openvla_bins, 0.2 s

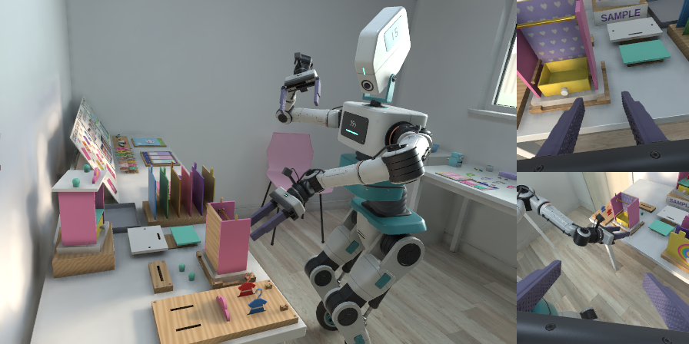R 156 -255 1339, -13 83 -55, -89 15 44, 128. L -24 178 1054, -80 58 -16, -40 -30 87, 58. Base. Camera 1305, 9 -95 -29

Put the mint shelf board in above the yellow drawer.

128 128 128 128 128 128 255 106 116 155 127 126 129 196 128 128 128
